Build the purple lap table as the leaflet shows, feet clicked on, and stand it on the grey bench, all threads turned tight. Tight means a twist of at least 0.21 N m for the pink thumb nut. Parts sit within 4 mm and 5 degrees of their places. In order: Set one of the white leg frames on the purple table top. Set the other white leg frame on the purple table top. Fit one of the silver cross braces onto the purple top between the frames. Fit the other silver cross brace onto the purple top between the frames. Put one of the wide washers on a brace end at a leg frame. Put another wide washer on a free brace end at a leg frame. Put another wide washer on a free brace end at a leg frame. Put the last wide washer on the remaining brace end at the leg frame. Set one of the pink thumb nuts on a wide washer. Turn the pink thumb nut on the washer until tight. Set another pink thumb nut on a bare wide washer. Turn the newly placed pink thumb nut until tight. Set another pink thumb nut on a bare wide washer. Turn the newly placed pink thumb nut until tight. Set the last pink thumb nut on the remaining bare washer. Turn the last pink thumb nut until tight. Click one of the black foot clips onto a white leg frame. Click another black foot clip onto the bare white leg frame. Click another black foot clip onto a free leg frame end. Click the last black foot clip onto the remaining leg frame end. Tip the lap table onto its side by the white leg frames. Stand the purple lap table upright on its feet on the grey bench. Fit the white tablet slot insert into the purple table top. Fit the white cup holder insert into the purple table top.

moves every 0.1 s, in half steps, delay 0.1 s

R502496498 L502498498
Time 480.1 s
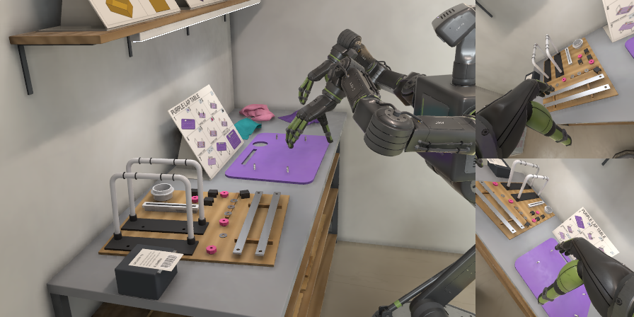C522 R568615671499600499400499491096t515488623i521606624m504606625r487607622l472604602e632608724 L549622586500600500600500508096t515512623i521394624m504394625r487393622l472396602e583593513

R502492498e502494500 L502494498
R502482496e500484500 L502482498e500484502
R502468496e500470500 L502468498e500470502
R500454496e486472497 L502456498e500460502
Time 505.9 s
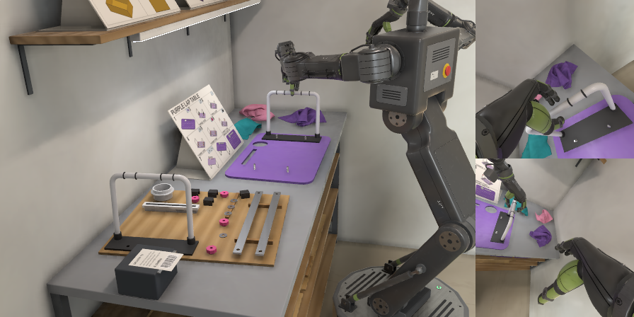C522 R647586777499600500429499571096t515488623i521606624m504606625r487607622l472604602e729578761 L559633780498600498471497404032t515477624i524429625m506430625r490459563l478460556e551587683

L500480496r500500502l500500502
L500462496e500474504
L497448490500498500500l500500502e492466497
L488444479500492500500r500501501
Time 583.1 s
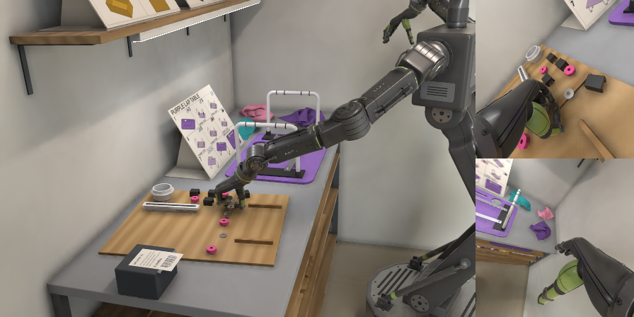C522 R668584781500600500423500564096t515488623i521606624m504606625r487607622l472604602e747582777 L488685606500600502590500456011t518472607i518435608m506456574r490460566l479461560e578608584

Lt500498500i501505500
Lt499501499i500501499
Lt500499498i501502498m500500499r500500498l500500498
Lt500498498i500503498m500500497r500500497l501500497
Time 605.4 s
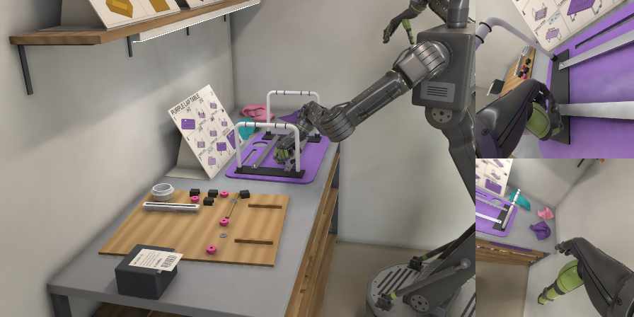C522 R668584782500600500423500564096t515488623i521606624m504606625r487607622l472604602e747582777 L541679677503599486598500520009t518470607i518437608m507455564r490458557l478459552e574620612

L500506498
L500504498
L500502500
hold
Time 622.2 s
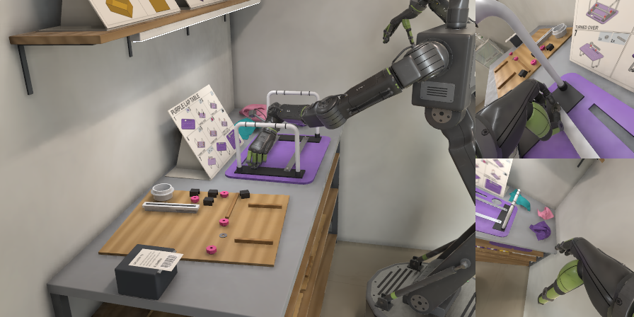C522 R668584782500600500423500564096t515488623i521606624m504606625r487607622l472604602e746583778 L511682687487599508555500584009t518470607i518438608m507455564r490458557l479459553e575618643

L500500500
L502502498
L502502498
L500504498
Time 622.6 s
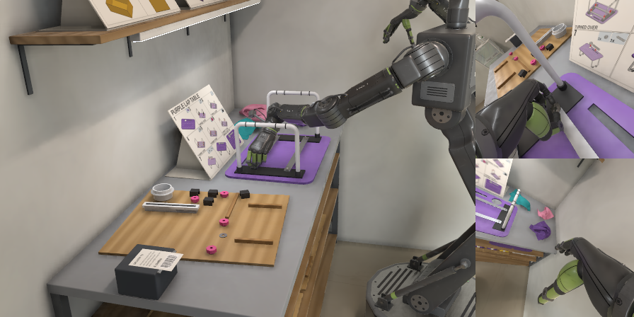C522 R668584782500600500423500564096t515488623i521606624m504606625r487607622l472604602e746583778 L511682687487599508555501584009t518470607i518438608m507455564r490458557l479459552e575618643

hold
hold
hold
Lt500498499i501502499
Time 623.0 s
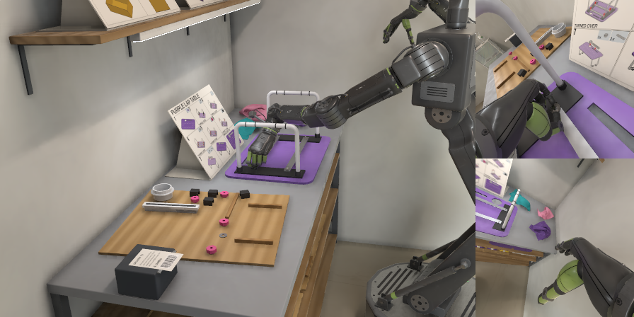C522 R668584782500600500423500564096t515488623i521606624m504606625r487607622l472604602e746583778 L511683688487599508555501584009t518470607i518438608m507455564r490458557l479459553e575619643

Lt499500500i500501500
Lt500502500i500498500
Lt500505502i499495500
Lt500507501i499492500m500501502r500500502l500500502
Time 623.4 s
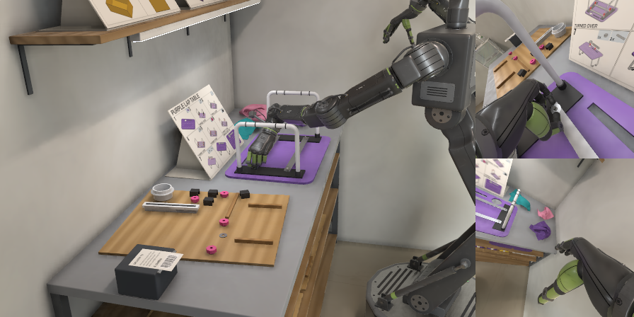C522 R668584782500600500423500564096t515488623i521606624m504606625r487607622l472604602e746583778 L511683688487599508555501584012t517472607i518436608m507455564r490458557l479459553e575618643

Lt500504500m500501505l500501502
Lt500502498m500500506r500502506l501503503
Lm500500506l501502503
L502488496m500500505r500501505l500501503
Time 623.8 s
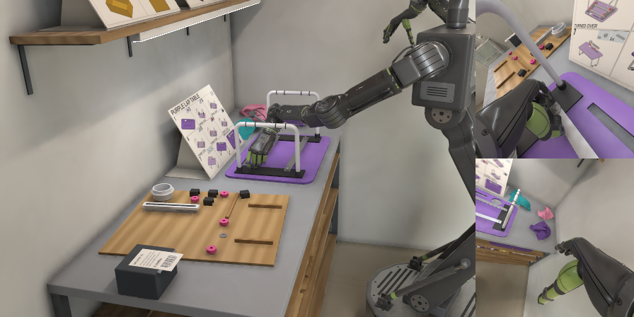C522 R668584782500600500423500564096t515488623i521606624m504606625r487607622l472604602e746583778 L511683688487599508555501584019t517477607i517430608m507456570r490460563l479461556e575618643

L502472496r500500502l500500502
L502452502r500500502l500500502e487482491
L505438509e484474495
L510424517m500500501l500500502
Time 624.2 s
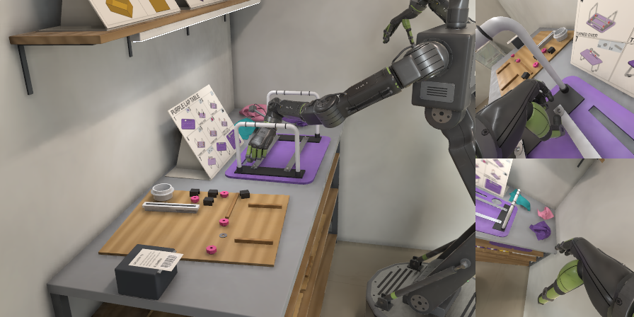C522 R668584782500600500423500564096t515488623i521606624m504606625r487607622l472604602e747582777 L511673689487599508555501583019t517477606i517429608m507456574r490460565l479461558e573615641

L516410528502502498500
L517398530506502499500
L518394526512504499500
L511394509518506502500
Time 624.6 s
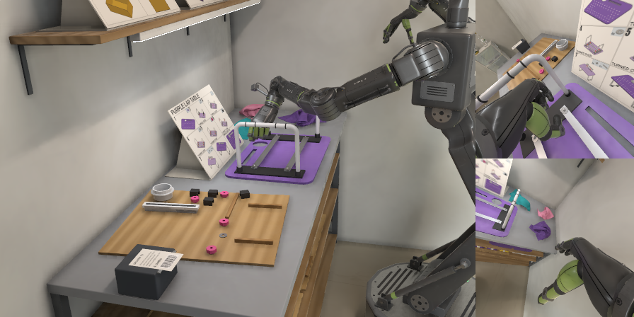C522 R668584782500600500423500564096t515488623i521606624m504606625r487607622l472604602e747582777 L515652695487598513557496582019t517477606i517429608m507456574r490460566l479461560e569609640

R500498496 L503396488522506502500e478472454
L494404461524508500500e478474432
L482420432524510500500e484482410
L474444411520512502500e491488399
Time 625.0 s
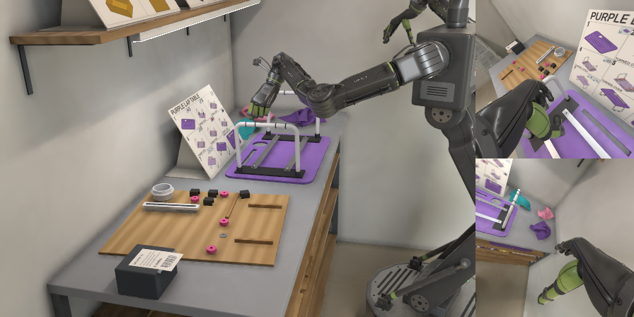C522 R668584782500600500423500564096t515488623i521606624m504606625r487607622l472604602e747582777 L513631688487594531562483577019t517477606i517429608m507456574r490460566l479461560e565604625

L471470401512512501500e501492398
L469496397500510500500e509490406
L469516399492510499500
L471534405484510499500
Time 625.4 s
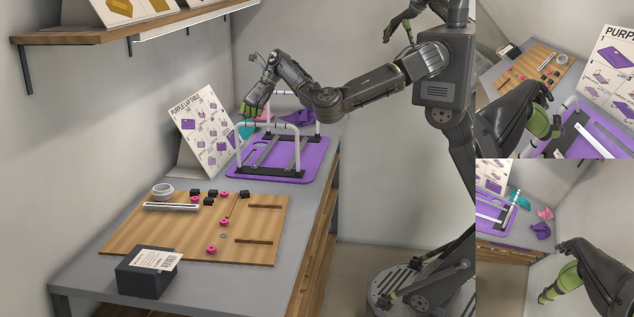C522 R668584782500600500423500564096t515488623i521606624m504606625r487607622l472604602e747582777 L507629666489593534568482571019t517477606i517429608m507456574r490460566l479461560e567602604

L472546409480510500500
L474556413478510500500
L475564419476508498500
L475570423476508498500
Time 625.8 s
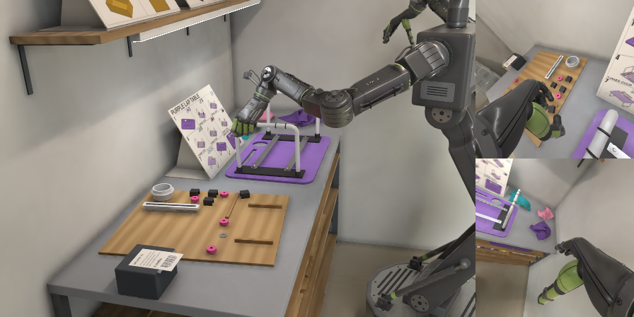C522 R668584782500600500423500564096t515488623i521606624m504606625r487607622l472604602e747582777 L500642647493598519573492568019t517477606i517429608m507456574r490460566l479461560e570602594

L477574428480508498500
L481578440486508499500
L486578455490508499500
L494564477494506499500e504512500
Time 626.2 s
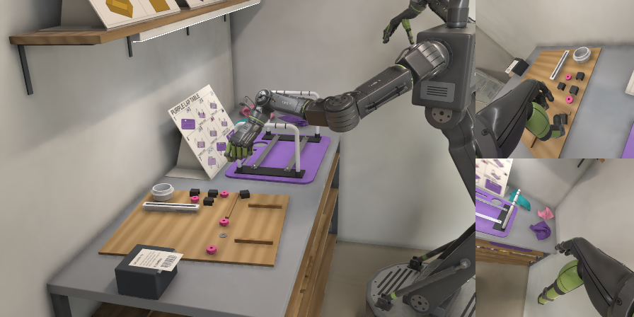C522 R668584782500600500423500564096t515488623i521606624m504606625r487607622l472604602e747582777 L496660633495600508577499563019t517477606i517429608m507456574r490460566l479461560e573605590

L502540504
L506518519500502502500
L506506519
L505500511
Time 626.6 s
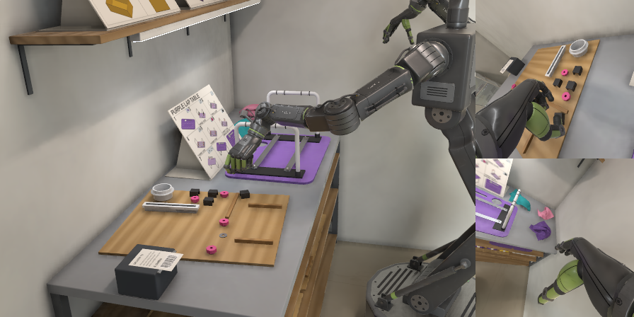C522 R668584782500600500423500564096t515488623i521606624m504606625r487607622l472604602e746583778 L496666635495600507579500562019t517477606i517429608m507456574r490460566l479461560e573607592

hold
hold
hold
B504499503
B513497513
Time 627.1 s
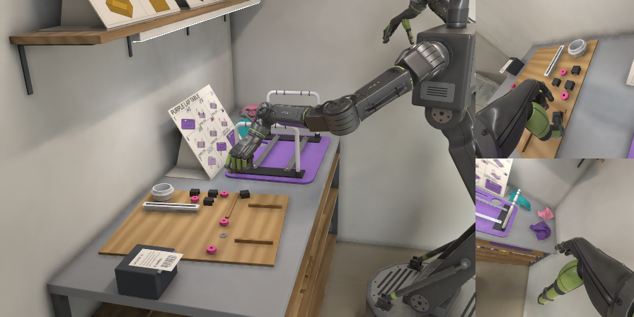C522 R668584782500600500423500564096t515488623i521606624m504606625r487607622l472604602e746583778 L496666636495600507579500562019t517477606i517429608m507456574r490460566l479461560e573607593

B525493525
B537490537
B545488544
L495502508 B549488548
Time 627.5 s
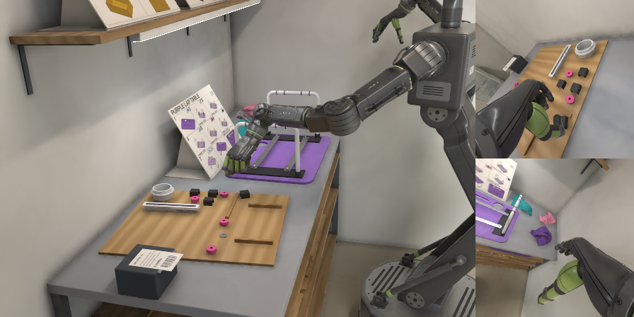C522 R650584789500600500417500556096t515488623i521606624m504606625r487607622l472604602e723583797 L492666629494600507573500568019t517477606i517429608m507456574r490460566l479461560e571607594

B548488547
B542490543
B533492534
B521495522
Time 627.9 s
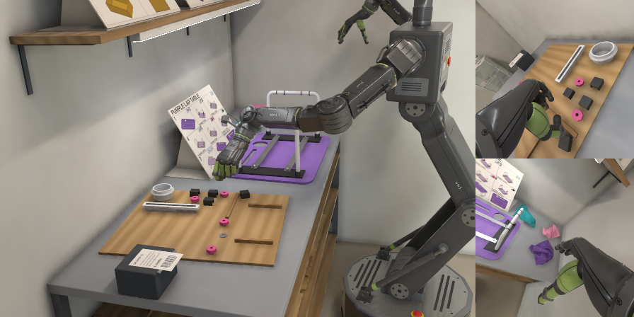C522 R618585802500600499410501544096t515488623i521606624m504606625r487607622l472604602e694582816 L484666621494600505563500578019t517477606i517429608m507456574r490460566l479461560e568607595

B508498509
hold
hold
hold
